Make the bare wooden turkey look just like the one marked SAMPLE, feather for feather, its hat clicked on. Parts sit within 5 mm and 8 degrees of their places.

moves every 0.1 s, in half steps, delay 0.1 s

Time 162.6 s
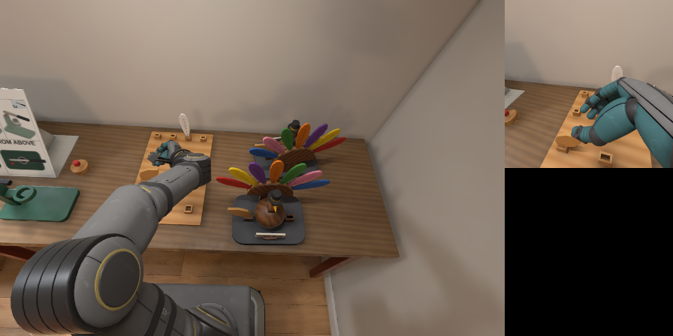C558 R441646349423564502508507599021t512522605i518556606m504556605e463569258

R444586522513492501500
R461562515
R480536507
R494512502503498500500
hold
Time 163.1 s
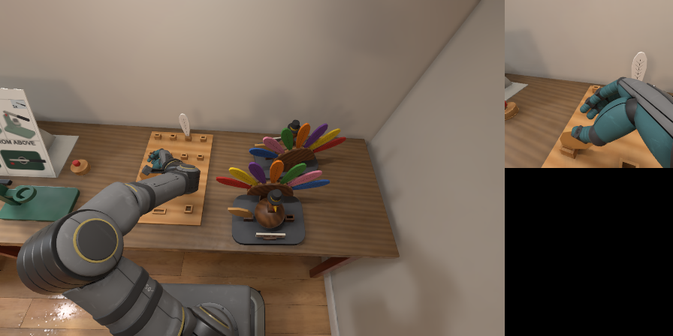C558 R431660352423564502504501600021t512522605i518556606m504556605e450581269

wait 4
R504498502
hold
hold
R503498500
hold
hold
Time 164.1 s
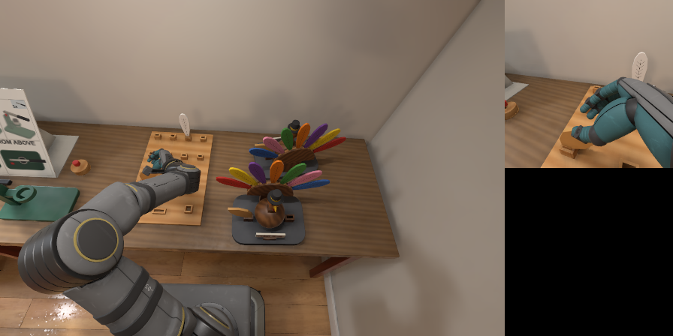C558 R431660352423564502503500600021t512522605i518556606m504556605e449581269

R502502499
R497514500500502500500t500497500i500504500m500503500
R490530500
R486546500m500503500
R481552501e463546514
R484550501
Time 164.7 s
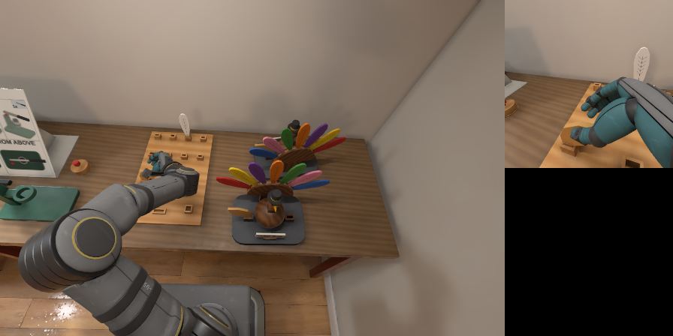C558 R430666352423564503504500600027t512520605i518560606m504559605e446586271

R486540500
R493524500
hold
hold
hold
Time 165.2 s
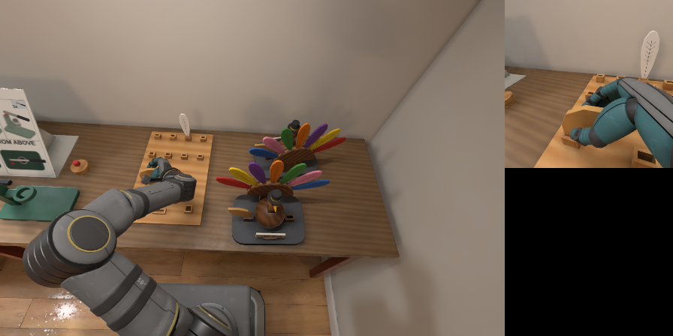C558 R427672352423564503504500600028t512519605i518560606m504560605e442590272

Rt501507500i500494500m500494500
Rt502511500i500492501m500491501
Rm500491501
Ri500492500m500491500
Rt500503500i500492499m500494499
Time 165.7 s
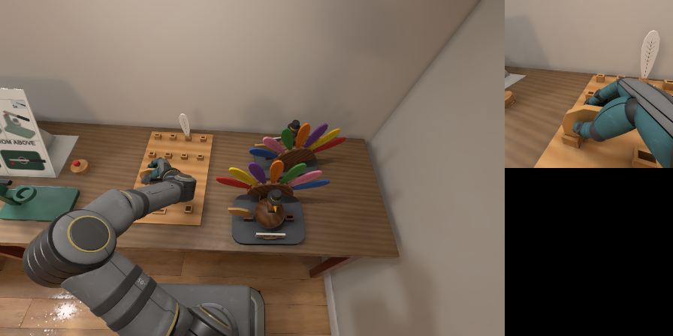C558 R427672352423564503504500600011t514529605i518553607m504551606e442590272

hold
Rm500497498
Rt499503499i499496499m500496498
Rt499505498i499495498
Rt499506498i499494498m500496498
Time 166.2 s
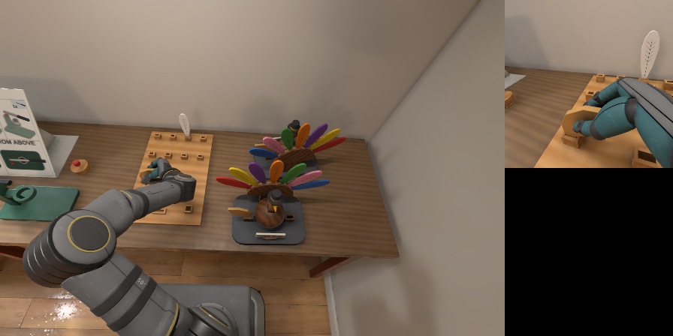C558 R427672352423564503504500600005t513529605i518547606m503547605e442590272

Rt500508497i499494497
Rt500509497i499494497
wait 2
R503482500
R503464500
R503442500
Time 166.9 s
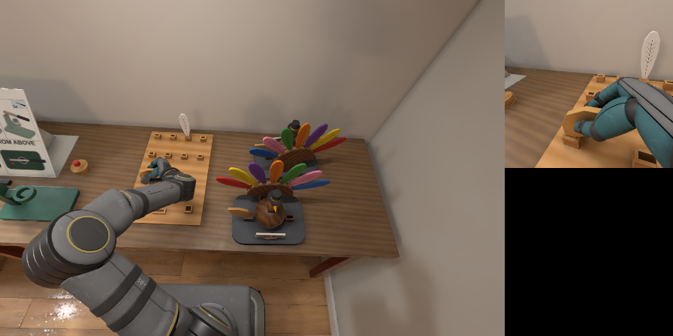C558 R427671352423564503504500600004t513529604i517546605m503546605e442590272

R503428500
R503410500
R502394499e546434454
R504378499e558430447
R510370498e570430444
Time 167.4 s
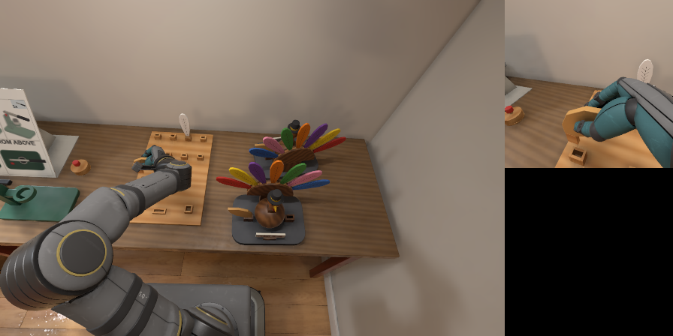C558 R427653352424564503504500600004t513529604i517546605m503546605e448580265

R529372489e584432442
R553382478
R585410465
R607442454500498500500e656452447
R618476449e700470455
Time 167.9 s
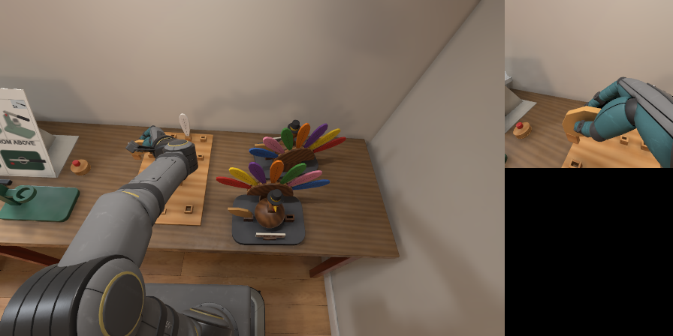C558 R437629348424564504504500600004t513529604i517546605m503546605e466566252

R620496448e704494453
R621504447e666512448
R625504445e612518437
R625504442e571518434
R627504441e543516436
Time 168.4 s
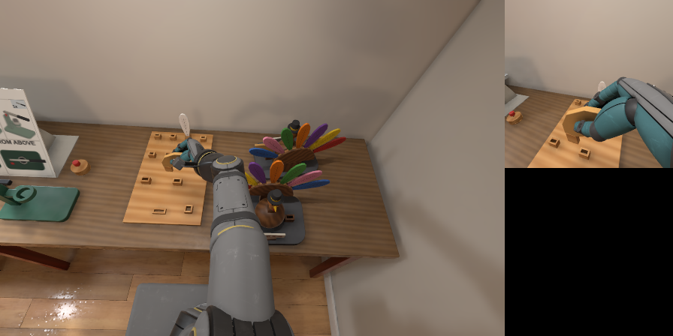C558 R462628336423564503504500600004t513529604i517546605m503546605e503564241

R628506442e526514443
R628506442e516510453
R628506442e511510463
R628506442497496500500e508508473
R628506442e509508481
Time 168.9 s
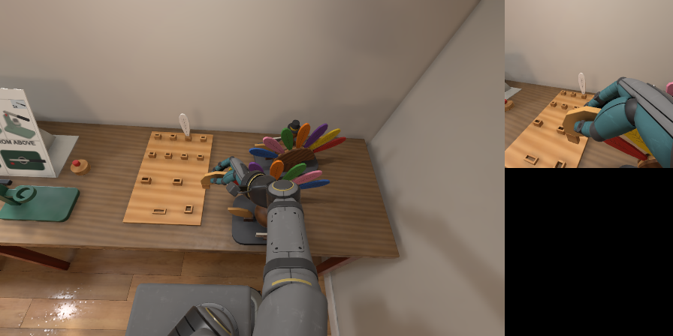C558 R489629324423564503504499600004t513529604i517546605m503546605e510567229

R631506443e515510487
R631506443e524512488
R630506441
R628504442
R628506445
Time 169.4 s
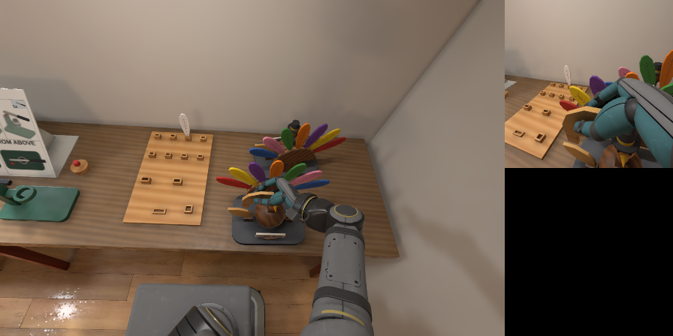C558 R516631311423564502502500600004t513529604i517546605m503546605e514570225

R624516457500498500500
R619532475
R602556509
R583578542
R562590561
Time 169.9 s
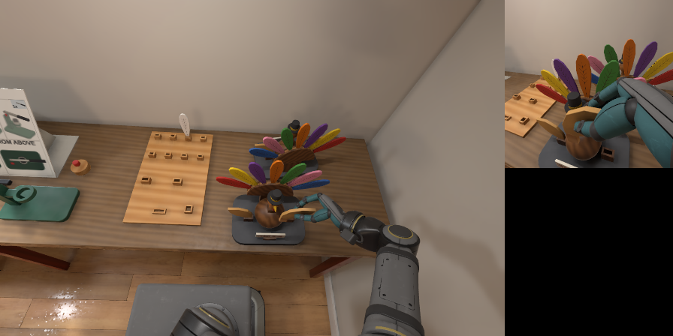C558 R541637305423563501501500600004t513529604i517546605m503546605e528579224

R550590565
R538582554
R530572543
R518560529500500497500
R509550516
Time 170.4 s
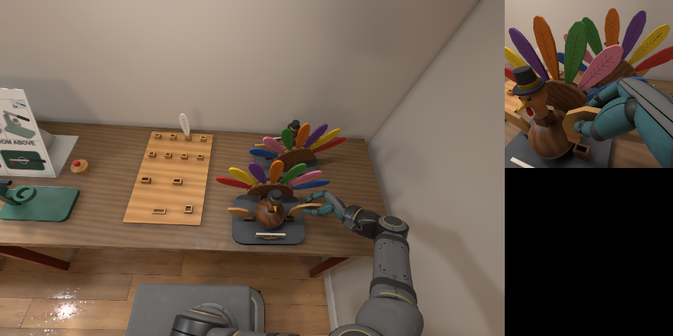C558 R551656317423564501501500600004t513529604i517546605m503546605e543596235

R503534508
hold
hold
hold
hold
hold
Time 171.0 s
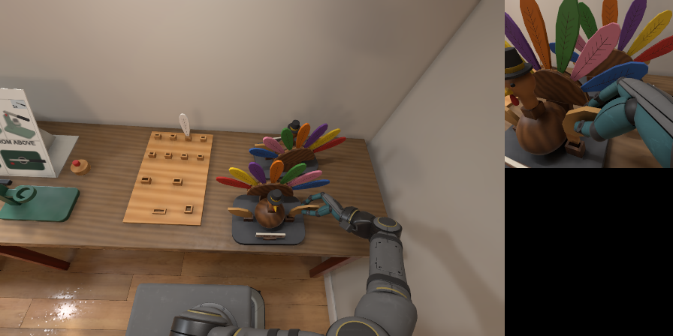C558 R551661318423564501501500600004t513529604i517546605m503546605e545599236

hold
R498500501
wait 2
R497510502
R497518502
R497518502
R498514501
R498510501
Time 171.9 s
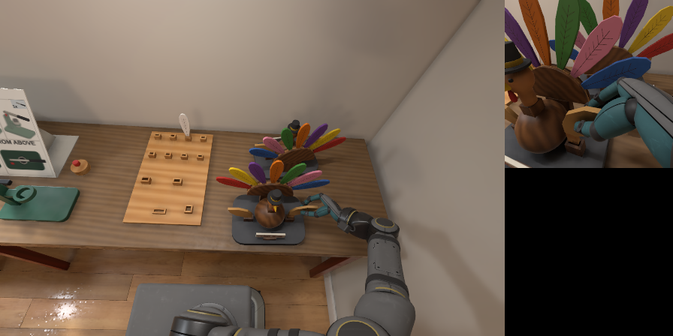C558 R551663318423564501501500600004t513529604i517546605m503546605e545600236

R498510501
hold
hold
hold
hold
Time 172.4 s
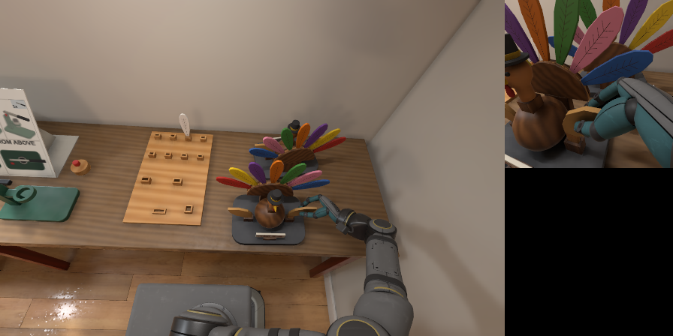C558 R550665318423564501501500600004t513529604i517546605m503546605e545601236

R500510503499500498500
R500520503498498497500
R498526504
R498526504498498497500
R500520503
hold
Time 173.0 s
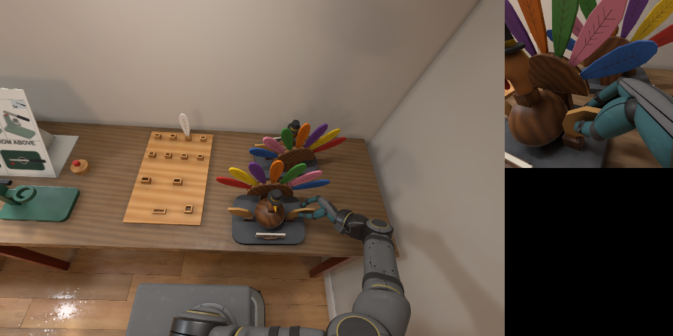C558 R550668318424565500500501600004t513529604i517546605m503546605e546602238

hold
hold
R498500501
hold
Rt500501500i501500500m500500501
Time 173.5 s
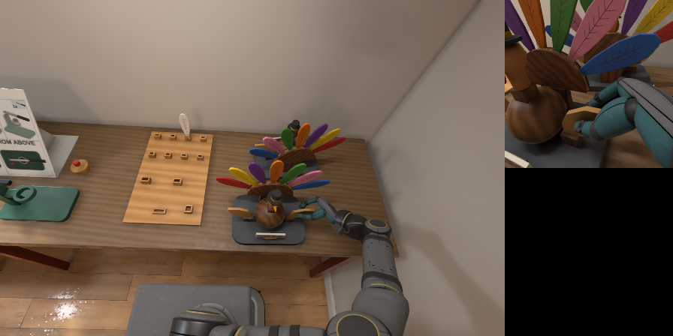C558 R550670318425566499500501600004t513529604i517546605m503546605e546603238

Rt500499500i500499500m500499500
Ri500501500m500501500
Rt500499500i499501500m500502499
Rt500498500i500503500m500503500
Rt500497500i500503500m500503500
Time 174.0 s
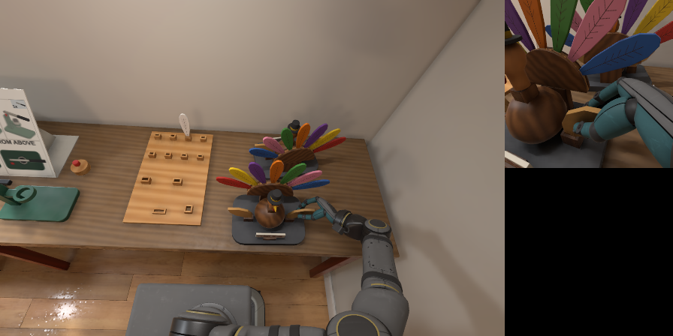C558 R550670318425566499500501600008t513527605i517548605m503548605e546603238

Rt500493500i500509500m500509500
Rt500495500i500508500m500508500
Ri501507500
hold
hold
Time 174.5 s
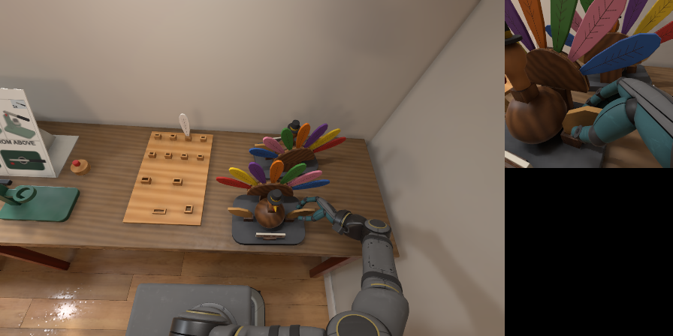C558 R550670318425566499500501600022t513522605i517556605m503557605e546603238

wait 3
R508480501
R516458501
R524436500
R531426495e492482496
R545434474
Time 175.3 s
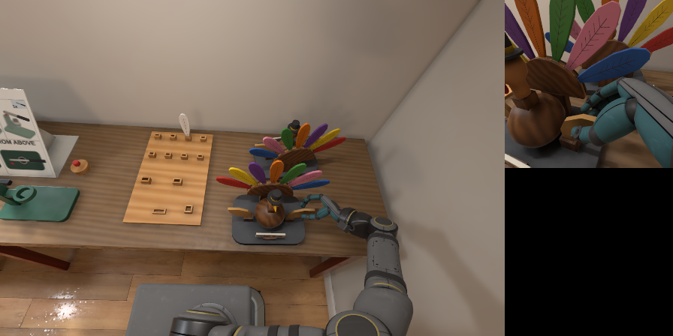C558 R553664318425566499500501600023t513521605i518557605m503557605e545601238

R559450449
R572462428
R578468419
R575470418
R570474422
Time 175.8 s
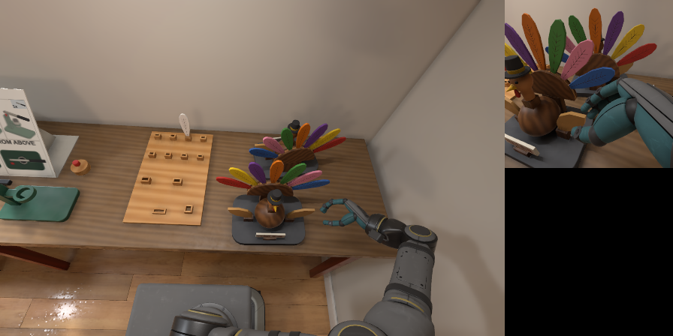C558 R565653308425566499500501600023t513521605i518557605m503557605e545600235

R562476432
R552478442
R534486462
R516492481
hold
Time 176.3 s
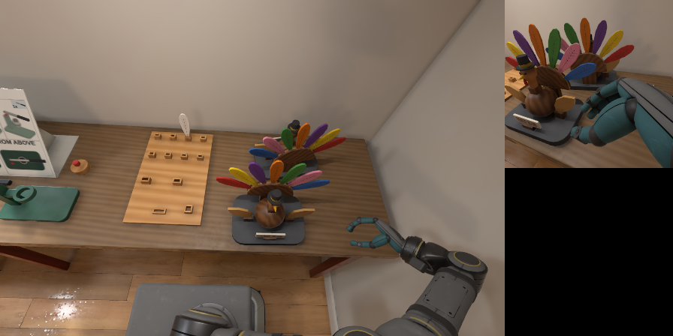C558 R578648293425566499500501600023t513521605i518557605m503557605e546604233

hold
hold
hold
hold
hold
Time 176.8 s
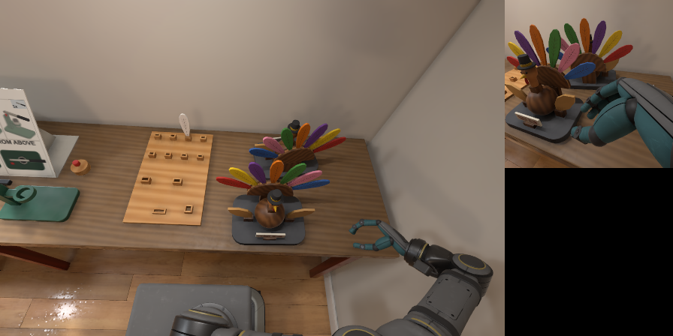C558 R578648293425566499500501600023t513521605i518557605m503557605e547604233

hold
hold
hold
